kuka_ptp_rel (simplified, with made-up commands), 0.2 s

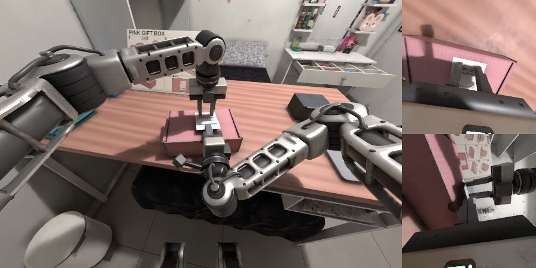R joints 77 16 -116 128 -18 -112 18, 425 -23 93, 100 7 -6, 6 0 100, 0. L joints 92 5 -86 68 85 -92 67, 517 -18 89, 10 1 -99, 7 -100 0, 31. Torso joints 360. Base. Head 0 46. Camera 121 0 384, 70 0 -72, 0 -100 0

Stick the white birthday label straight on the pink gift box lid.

R: PTP_REL {A1 0.14, A2 0.08, A3 0.19, A4 0.15, A5 0.12, A6 0.02, A7 -0.14}
R: GRIP(13.0)
L: PTP_REL {A1 -0.20, A2 0.11, A3 -0.08, A4 0.09, A5 -0.12, A6 0.15, A7 -0.02}
L: GRIP(30.7)
